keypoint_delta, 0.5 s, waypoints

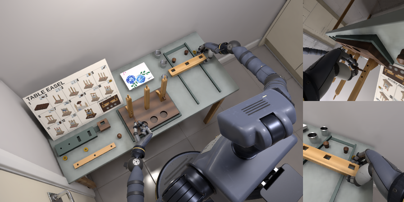R 316 1374 860, -36 91 -20, -49 0 87, 42, tips 16 17 124, 22 74 125, 4 74 125, -13 70 121, -28 69 109. L -53 1302 420, -36 -3 93, -79 -53 -32, 5, tips 14 -35 124, 24 -57 126, 7 -54 125, -10 -43 56, -22 -42 51. Base. Camera 1405, 1 92 39, 100 -1 0

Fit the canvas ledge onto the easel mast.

R500500500493500512507500487t503539486i498477493m500486496r500497500l500500500 L490500515504504503496499499t502493498i498507498m500502500r500500500l500500500 B500500500
